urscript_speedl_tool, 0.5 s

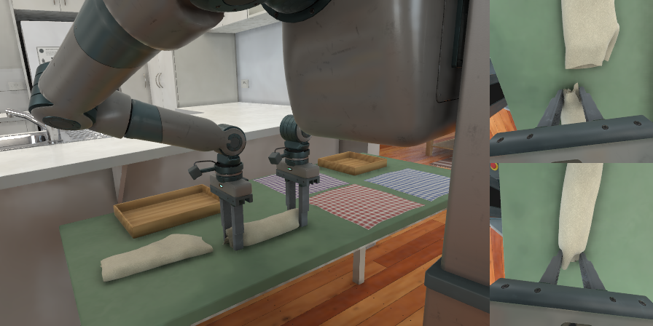R 129 399 878, 0 100 0, -53 0 85, 38. L -49 401 765, 0 100 0, -53 0 85, 38. Base. Camera 413, -1 25 97, 100 5 0

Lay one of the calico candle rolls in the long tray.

speedl(in_tool([0.001, -0.001, 0.000, 0.01, 0.00, 0.00]), a=5) # right
rq_move(221) # right
speedl(in_tool([0.000, 0.000, 0.000, 0.00, 0.00, 0.00]), a=5) # left
rq_move(204) # left
set_base([0.000, 0.000, 0.000])
